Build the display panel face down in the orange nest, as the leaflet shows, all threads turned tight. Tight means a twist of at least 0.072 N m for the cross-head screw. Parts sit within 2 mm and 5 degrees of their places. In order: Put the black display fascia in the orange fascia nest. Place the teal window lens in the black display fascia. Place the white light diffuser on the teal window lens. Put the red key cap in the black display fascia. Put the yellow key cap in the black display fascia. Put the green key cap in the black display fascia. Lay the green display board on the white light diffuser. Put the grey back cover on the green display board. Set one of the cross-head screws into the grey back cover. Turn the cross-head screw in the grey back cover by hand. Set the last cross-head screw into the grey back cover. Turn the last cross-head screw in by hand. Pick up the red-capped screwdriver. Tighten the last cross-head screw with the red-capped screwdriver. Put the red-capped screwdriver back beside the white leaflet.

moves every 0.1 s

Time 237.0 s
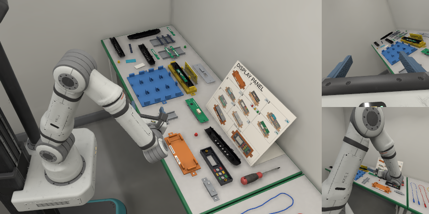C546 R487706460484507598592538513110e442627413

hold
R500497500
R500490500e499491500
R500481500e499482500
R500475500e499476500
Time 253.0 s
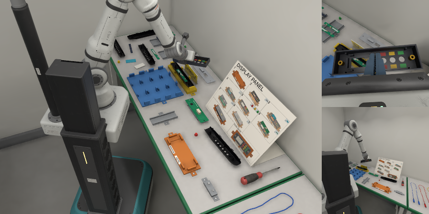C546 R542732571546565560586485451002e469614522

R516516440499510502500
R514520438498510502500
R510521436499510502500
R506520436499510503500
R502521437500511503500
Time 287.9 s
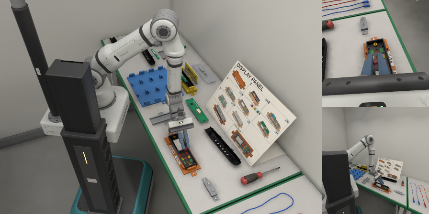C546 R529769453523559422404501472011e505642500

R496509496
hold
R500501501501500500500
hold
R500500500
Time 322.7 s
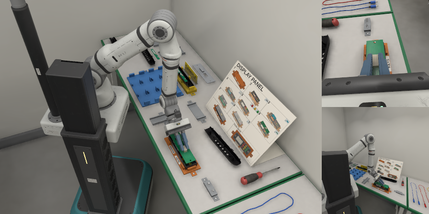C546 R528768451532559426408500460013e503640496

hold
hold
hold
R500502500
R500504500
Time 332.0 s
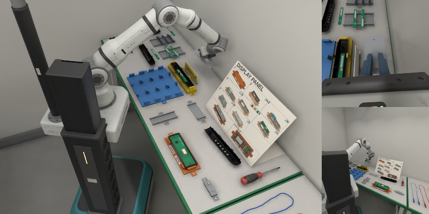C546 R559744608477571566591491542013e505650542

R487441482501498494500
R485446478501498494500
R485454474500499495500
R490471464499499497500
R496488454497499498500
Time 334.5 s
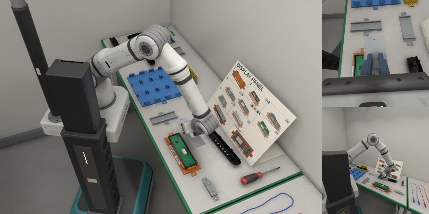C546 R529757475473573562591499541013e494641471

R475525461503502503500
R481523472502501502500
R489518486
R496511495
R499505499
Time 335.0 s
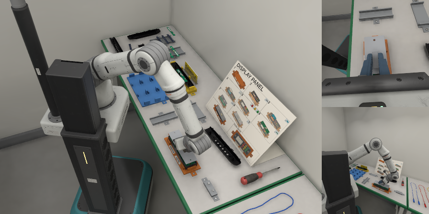C546 R522766465472571565592500540013e494649460

hold
hold
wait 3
R501500501
hold
hold
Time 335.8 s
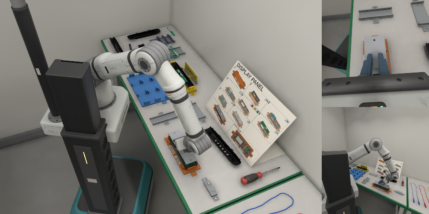C546 R522767465472571565592500540013e494650460

hold
R500501501
R500503501
R499506501
R499508501
R500508501
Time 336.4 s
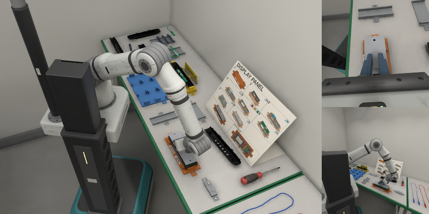C546 R522769466472571565592500540013e495651459

R500508500500500501500
R500506500
R500504500
R500502500
R500501500500500500510
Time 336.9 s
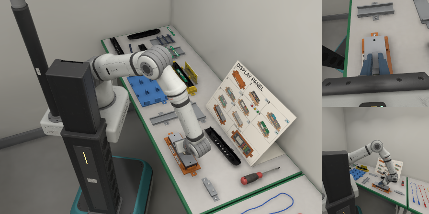C546 R522772466471571565592501540013e496653459

R500500500500500500507
hold
hold
hold
hold
R500497500
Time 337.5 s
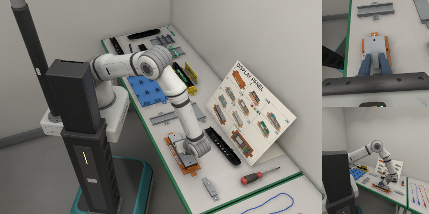C546 R522772466471571565592501540020e496653459

R500493500
R501486498499500498500
R504480494497498497500
R510478483493495493500
R518481472490491488500
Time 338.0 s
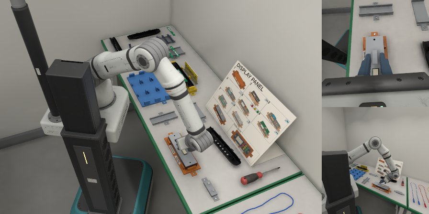C546 R525763461474577559590497544020e493647461

R524484461486488484500
R528486455483486482500
R530487452482484482500
R530490451482482483500
R529502451482481485500
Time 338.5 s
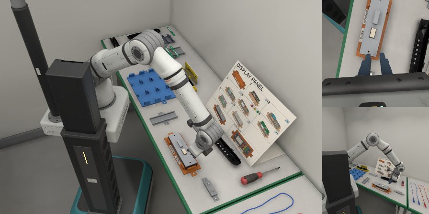C546 R539757438488595528571488569020e489641463

R527513452483480487500
R525522455484479490500
R523524458485480492500
R518521469488484494500
R512514480492489496500
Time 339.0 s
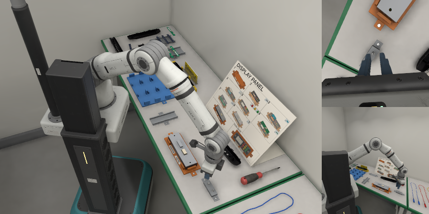C546 R551767418499600503544498590020e493649460

R506507490496495497500
R502503497498498499500
hold
hold
R500504500
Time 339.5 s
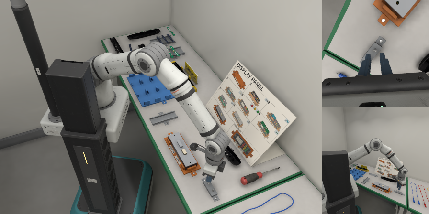C546 R552768416500600500541500591020e494650459

R499509500
R499516500
R500520501500501500500
R500519500
R500514500
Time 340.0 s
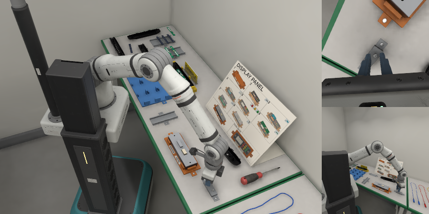C546 R552776416500600500542500591020e496655458

R500509500
R500506500
hold
hold
hold
R500500501500500500480
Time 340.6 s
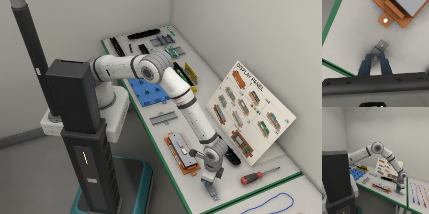C546 R552778416500600500542500591020e497656457

hold
hold
hold
hold
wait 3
R500496500
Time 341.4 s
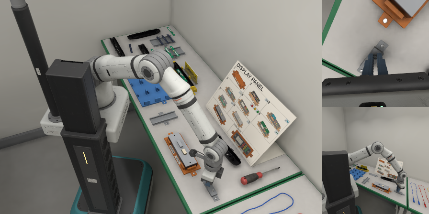C546 R552778416500600500542500591008e497656457

R500492501500499500500
R500484506500497500500
R498478513500493500500
R495475528499486499500
R491477542499479499500
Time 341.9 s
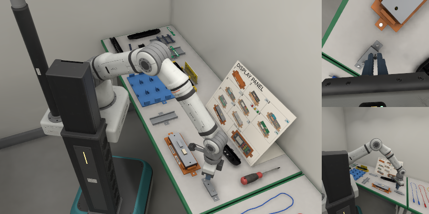C546 R551770422501600499533500595008e494648462

R486481553499474499500
R482484557499472499500
R477488557500472499500
R472492556500472500500
R467497554500473501500
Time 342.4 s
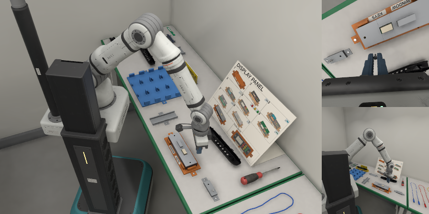C546 R541763450503600499485502599008e487632477

R464501552500474502500
R460502550501475502500
R459503546501476502500
R464505537501479502500
R472508527501484502500
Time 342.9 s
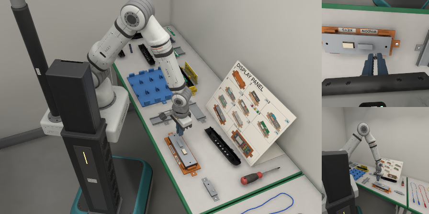C546 R521764474501600500445501583008e481623489

R485509515501492501500
R494509506500497500500
R499505501
hold
hold
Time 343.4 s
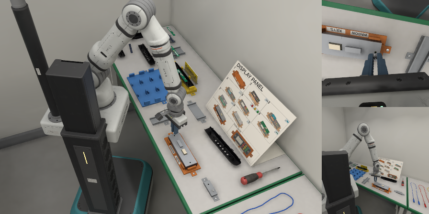C546 R517767478500600500438500579008e482623490

R500500500
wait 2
R500501500500494501500
R500503500500489501500
R500505500500486501500
R499506500500485500500
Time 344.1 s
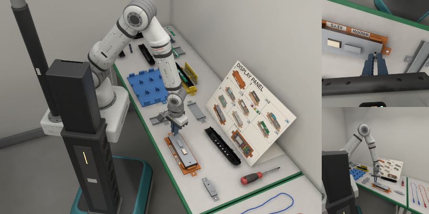C546 R517768477499600500429500571008e483624490

R499506500500485500500
R500506500500485500500
R501505500500485500500
R501505500500484500500
R500504500500475500500
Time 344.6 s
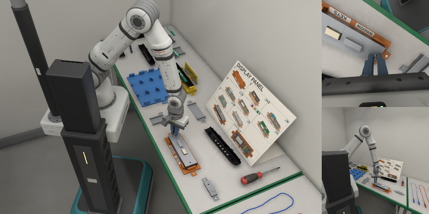C546 R517771477499600500413499549008e486626489

R500503500500465500500
R500502500500460500500
R500502499501459500500
R500502499501459500500
R501501500500459499500
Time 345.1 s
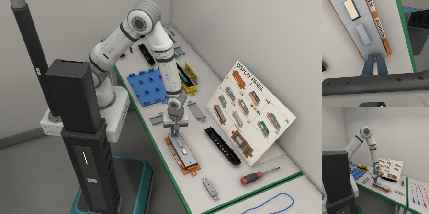C546 R517773477499600501401499484008e487627488

R501501501500459499500
R501501500500458500500
R500501500500458500500
R500501500500461500500
R500500500500475500500
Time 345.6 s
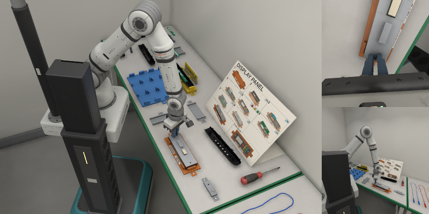C546 R517773477500600500437500423008e487627488

R500500500500490500500
hold
hold
R500500500500524500500
R500500500500549500500
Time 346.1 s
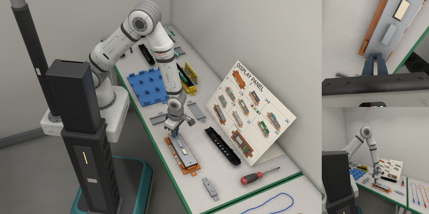C546 R517773477499600500435500424008e487627488

R500500500500562500500
R500500500500563500500
R500500500500563500500
R500500500500563500500
R500500500500563500500
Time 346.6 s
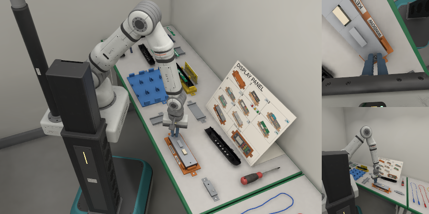C546 R517773477500600500403500523008e487627488

R500500501500564500500
R500500501500564501500
R500499501500563501500
R500499500500563500500
R501500500500563500500
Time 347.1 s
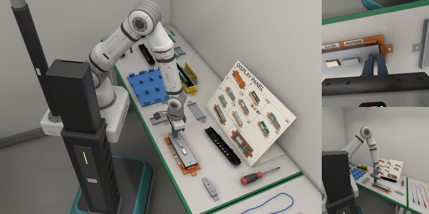C546 R517773477499600500478500598008e487627488

R501500500500564500500
R501500500500563500500
R500499500499563500500
R500499500499563500500
R500500500500564500500
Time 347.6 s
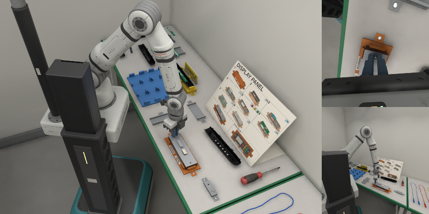C546 R517773477499600500578501563008e487627488

R500500500500564500500
R500499500500563500500
R500499500500563500500
R500500500500563500500
R500500500499563500500
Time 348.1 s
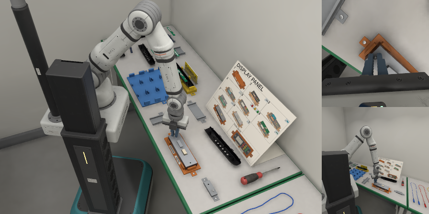C546 R517773477500600501591501458008e487627488

R500500500499563500500
R500499500500564500500
R499499500500564500500
R500499500500560500510
R500500500500539500507
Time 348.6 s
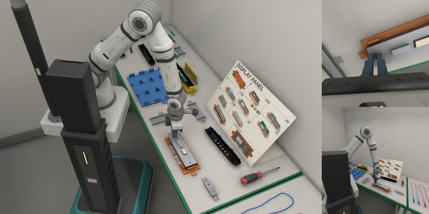C546 R517773477499600500504500400008e487627488

R500500500500516500500
hold
hold
hold
hold
hold
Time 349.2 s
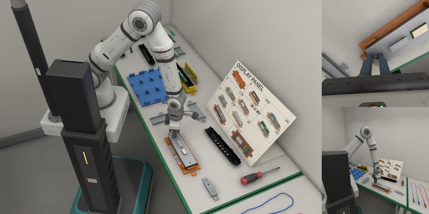C546 R517773477499600500490500401015e487627488

R500499500500475500500
R500499500500451500500
R500500500500438500500
R500501500500437500500
R500500500500437500500
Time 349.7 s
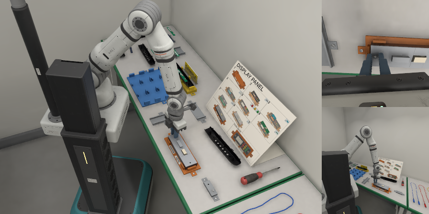C546 R517773477499600500562500421015e487627488

R500500500500437500500
R500500501501437500500
R500500501501436500500
R500500500500436500500
R500500500500437500500
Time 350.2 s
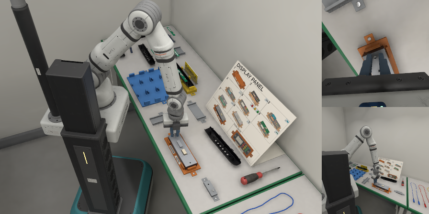C546 R517773478500600500598500521015e487627488

R500500500500437500500
R500500500500437500500
R500500500500437500500
R500500500501437500500
R500500500501436500500
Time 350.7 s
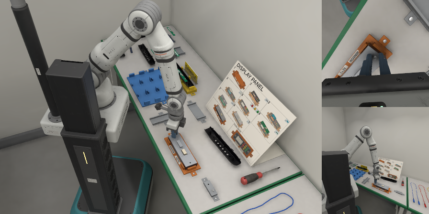C546 R517773478500600500525500597015e487627488

R500500500500436500500
R500500500500436500500
R500500500500437500500
R500500500500437500500
R500500500500437500500
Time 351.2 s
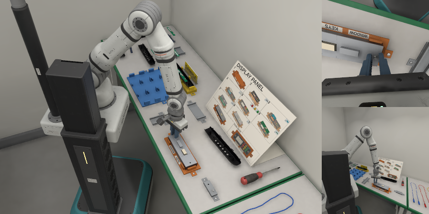C546 R517774477499600500424499565015e487628488

R500500500500437500500
R500500500500437499500
R500500500500437499500
R500500500500436500500
R500500500500436501500
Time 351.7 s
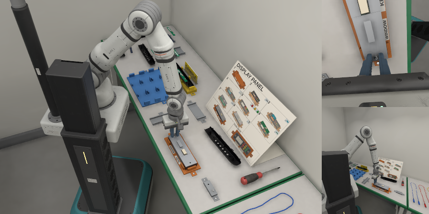C546 R517774478500600500408500461015e487628488

R500500500500441500485
R500500500501462500500
R500500500500484500500
R500500500500497500500
hold
